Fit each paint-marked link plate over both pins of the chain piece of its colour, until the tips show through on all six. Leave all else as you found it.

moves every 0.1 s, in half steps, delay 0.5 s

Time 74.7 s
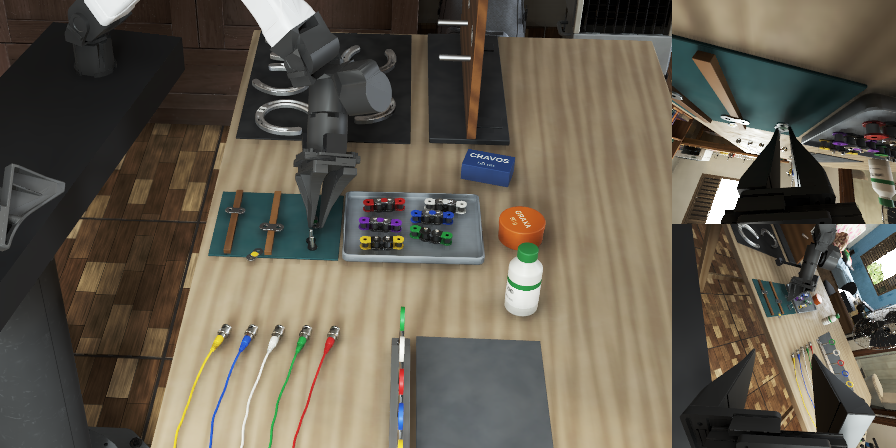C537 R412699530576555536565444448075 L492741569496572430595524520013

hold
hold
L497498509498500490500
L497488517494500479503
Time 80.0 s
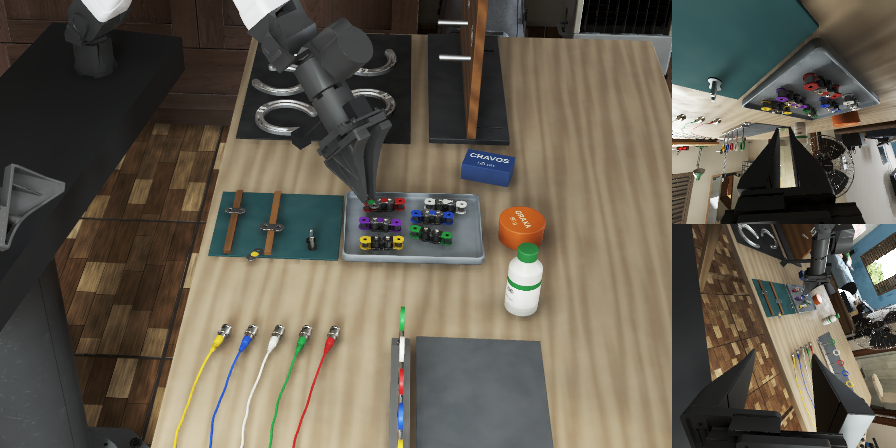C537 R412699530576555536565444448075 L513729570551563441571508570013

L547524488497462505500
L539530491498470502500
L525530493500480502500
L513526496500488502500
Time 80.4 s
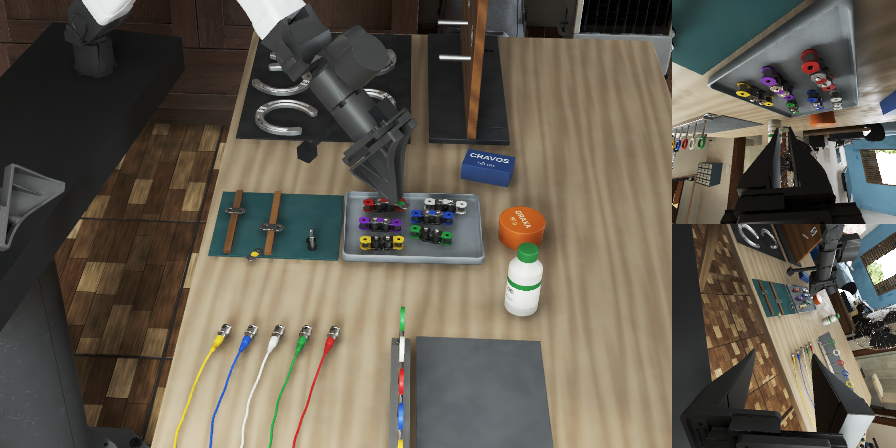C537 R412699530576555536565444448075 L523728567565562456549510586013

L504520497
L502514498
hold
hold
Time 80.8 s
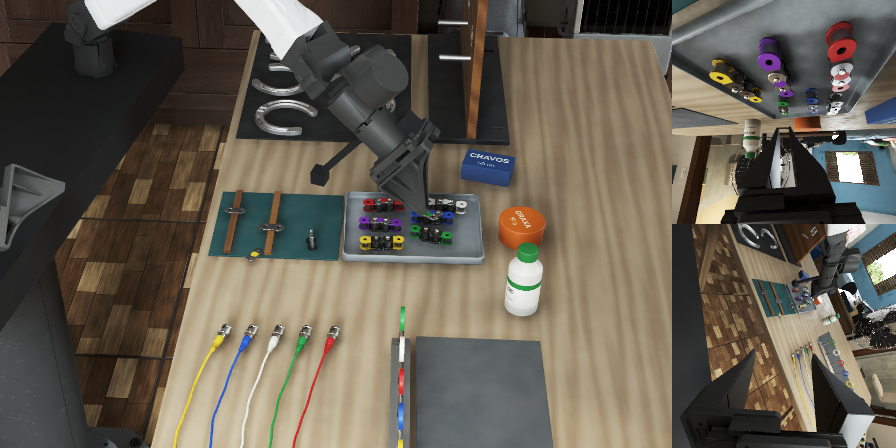C537 R412699530576555535565444448075 L532732565572562471528513595013

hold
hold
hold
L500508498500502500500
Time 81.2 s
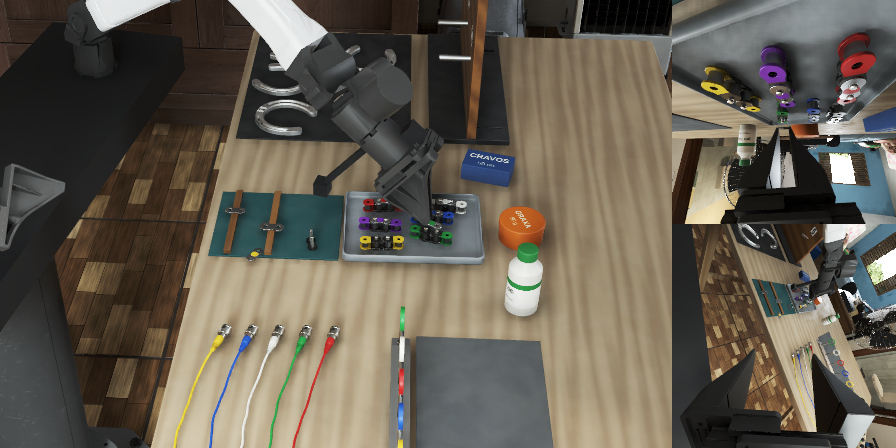C537 R412699530576555536565444448075 L533735565573563473524513596013

L498514500
L495516497
L495520497502502502500
L498518500
L500516502
L498518502
L495518497
L496518499500500502500
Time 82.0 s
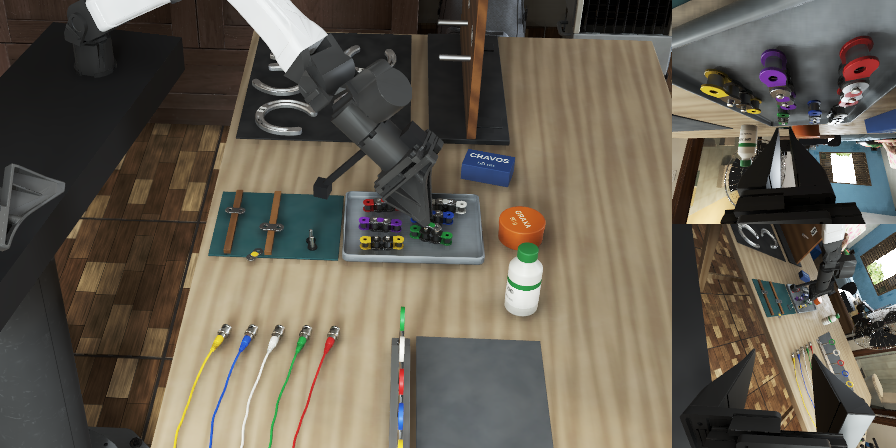C537 R412699530576555535565444448075 L533736565573563472525513596013

L496522503
hold
hold
hold
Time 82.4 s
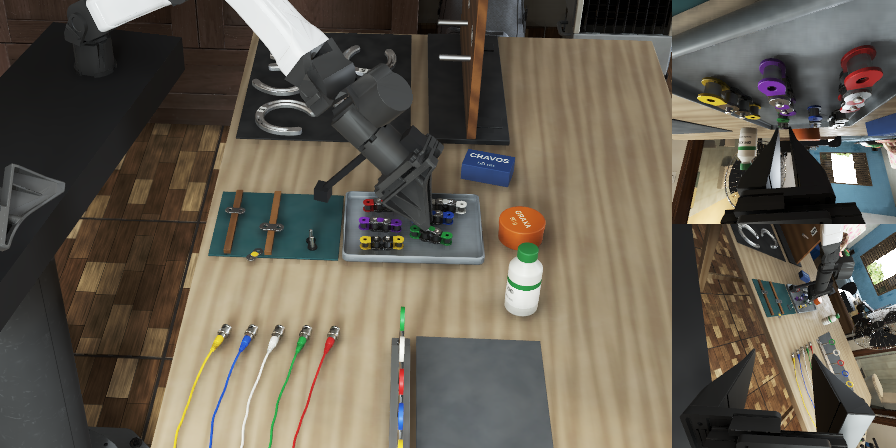C537 R413699530576555535565444448075 L534737565573563473525512596013

hold
hold
L492508503
L492496503
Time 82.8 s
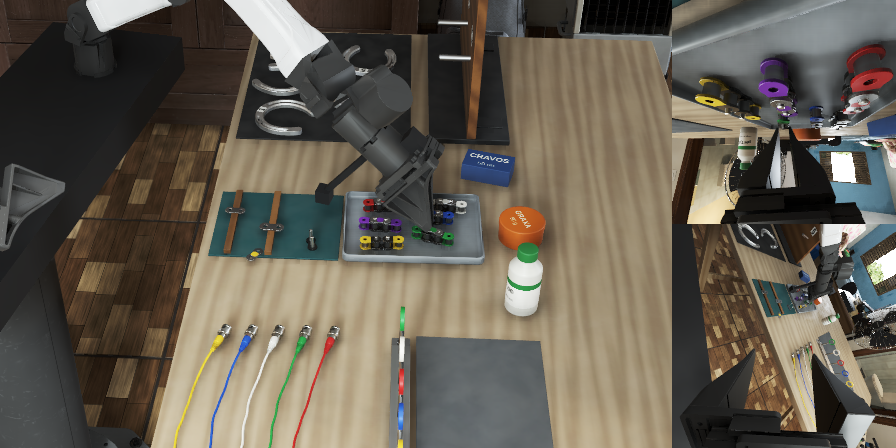C537 R412699530576555536565444448075 L534737565573562472525513596013

L492492503
L494490501
L500492498
L501496496500502500500
L503498495
L503502495
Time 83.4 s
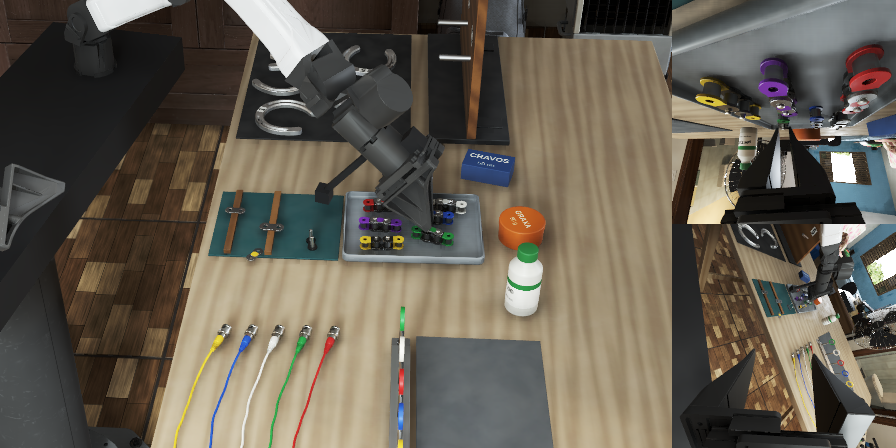C537 R412699530576555536565444448075 L534737565573562472525513596013

L501504492
L501506494
L502510500
L500514498
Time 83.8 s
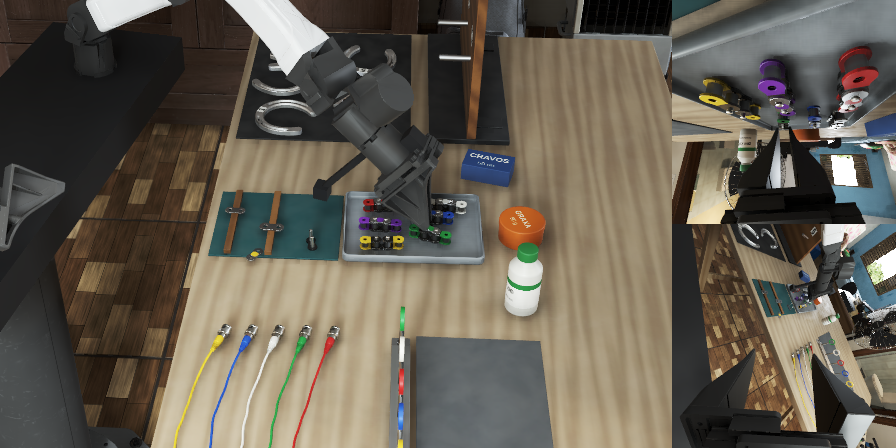C537 R412699530576555536565444448075 L533737565572564473525512596013

L495516497
L498520502
hold
hold
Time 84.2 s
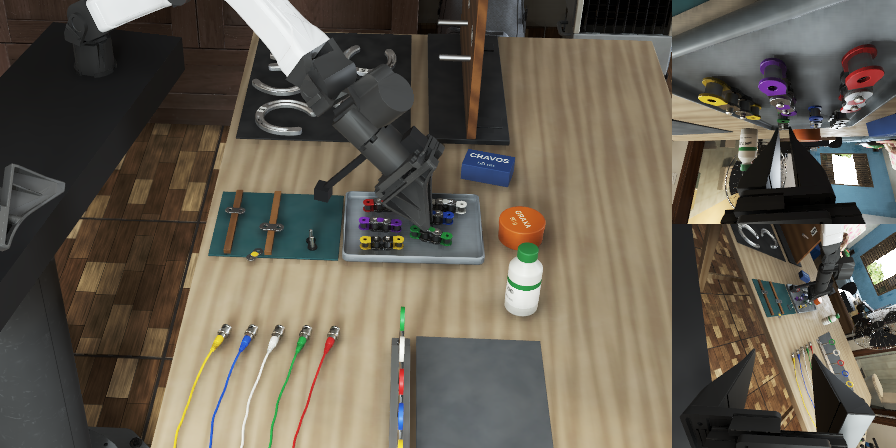C537 R412699530576555536565444448075 L534737565572563473526512596013

hold
hold
hold
L495510505496506509500
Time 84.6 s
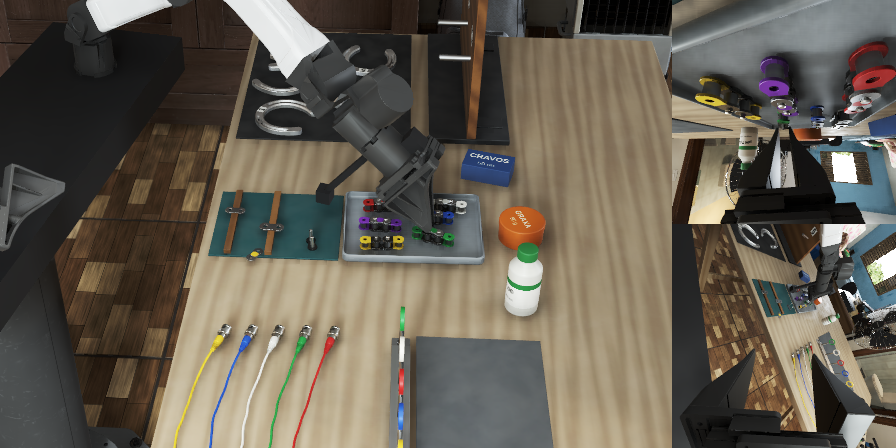C537 R412699530576555536565444448075 L534737565573562472526513596013

L495500507490510512500
L492496503492510512500
L492492501499504508500
L498494502510504508500
L507496505516504509500
L508498497511504506500
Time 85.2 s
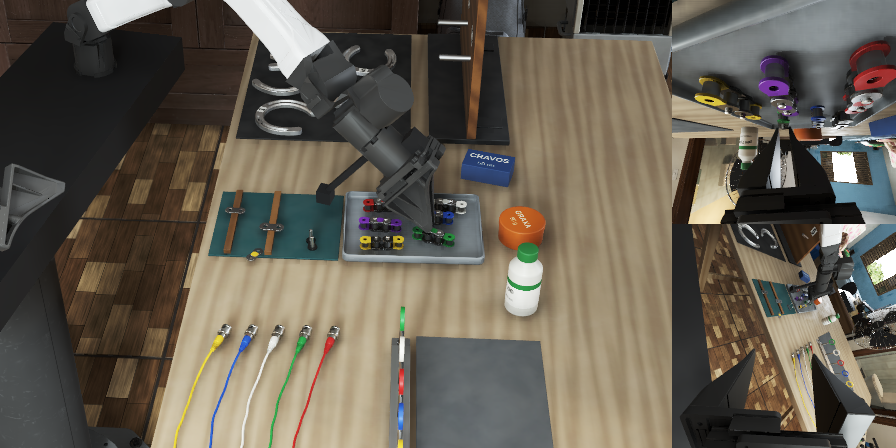C537 R413699530576555535565444448075 L535737565573562470526515595013

L506502501
L504506501
L502508498
L499512496
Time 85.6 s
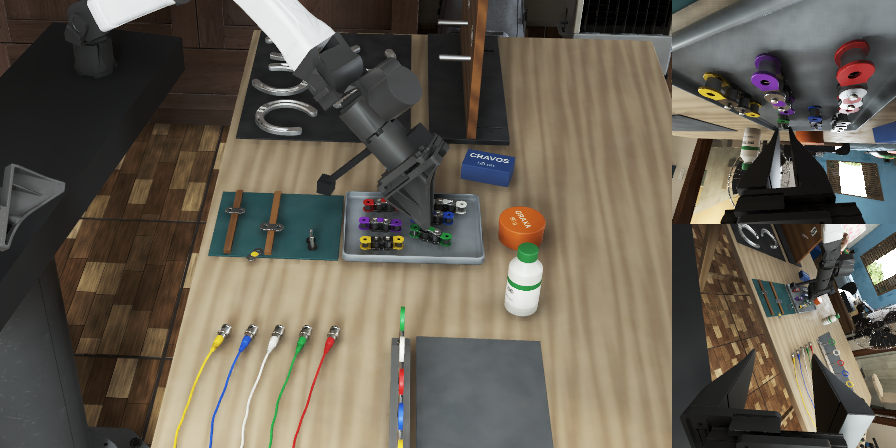C537 R412699530576555536565444448075 L534737566567567467530517594013

L502516500
L503518504
L499522504
hold
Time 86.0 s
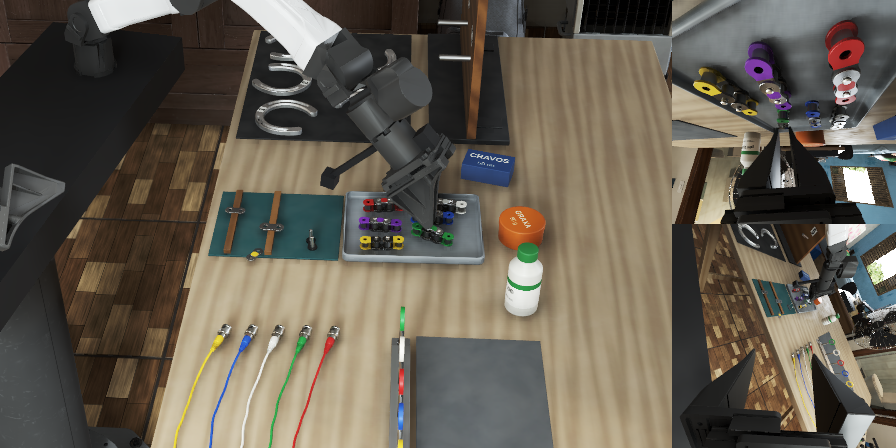C537 R413699530576555535565444448075 L535737565564570469531514594013

hold
hold
hold
hold
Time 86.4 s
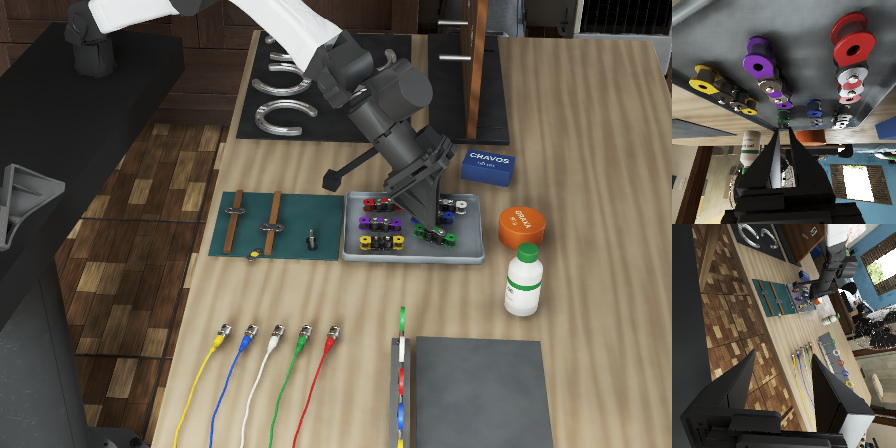C537 R412699530576555536565444448075 L535737565565569468531514594013

L495510505
L494498503
L494494501
L501492504
L504494499
L503498495
L506500499
L503502495
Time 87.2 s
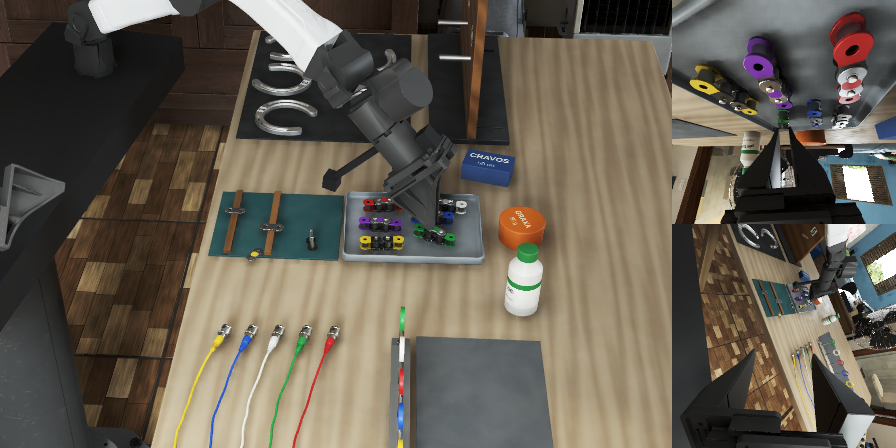C537 R412699530576555536565444448075 L535736565565569469531514594013

L506506499
L501508496
L502512500
L500514502
L498518500
L499524504
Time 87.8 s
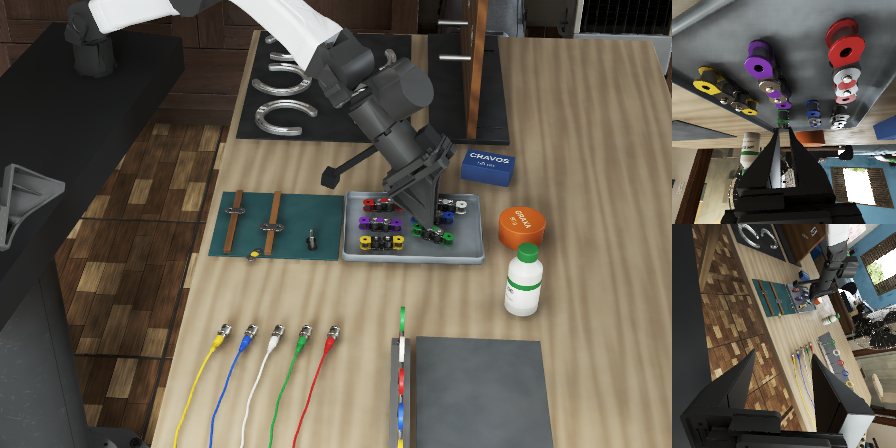C537 R412699530576555536565444448075 L535737565564570469531513594013

hold
hold
hold
hold
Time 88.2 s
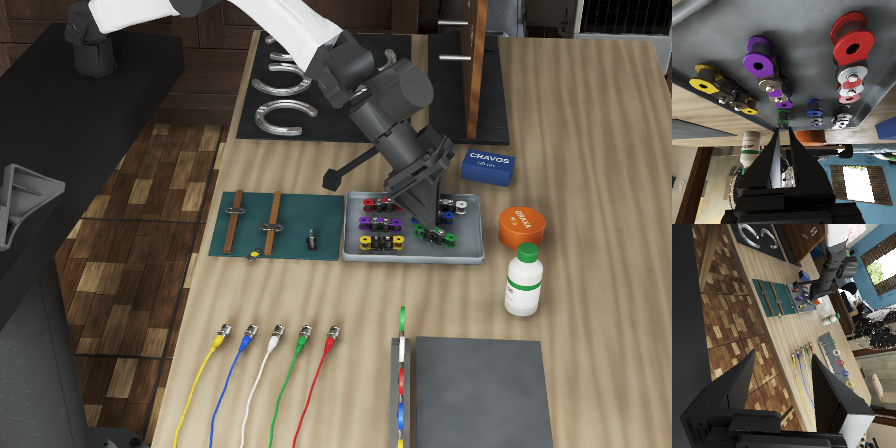C537 R412699530576555536565444448075 L535737564565569468531514594013

hold
L493510505
L495498505
L495494505
L496492501
L502492502500500498500
L502494498
L504498501
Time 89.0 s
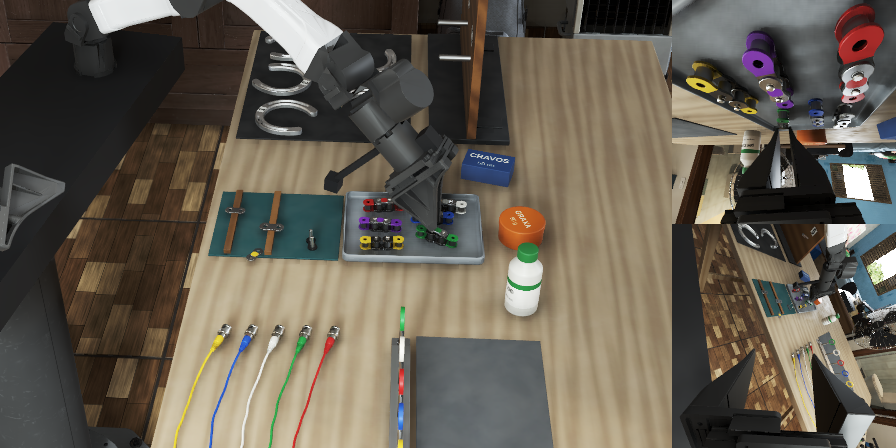C537 R412699530576555536565444448075 L536737564566568468531514594013

L500502498
L502504502
L500508500
L496512501
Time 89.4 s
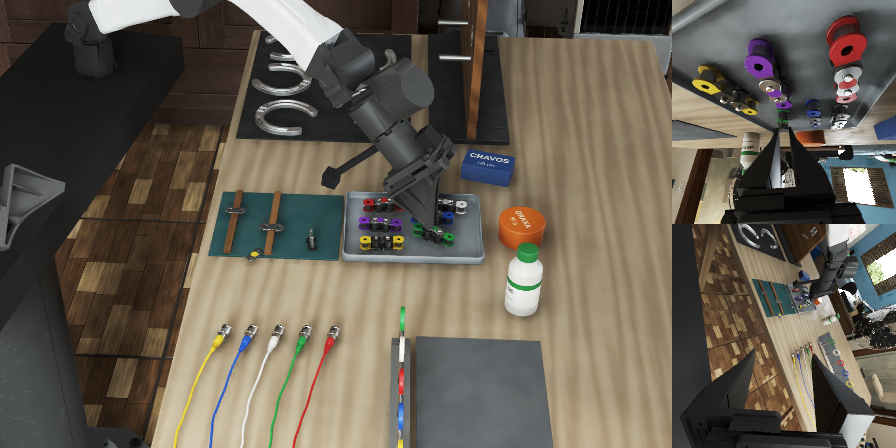C537 R412699530576555536565444448075 L535736565564570469531513594013

L499514506502500502500
L495518507
L492522503
L495524507
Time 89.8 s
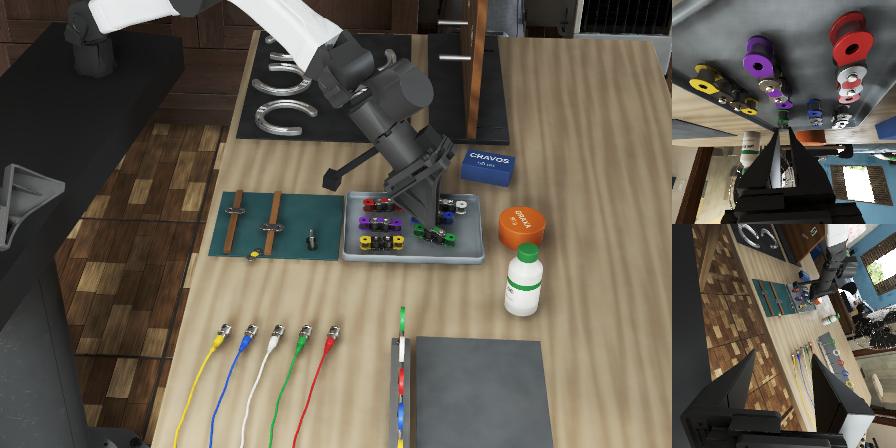C537 R412699530576555536565444448075 L536737565565569469531514594013

hold
hold
hold
L493524507
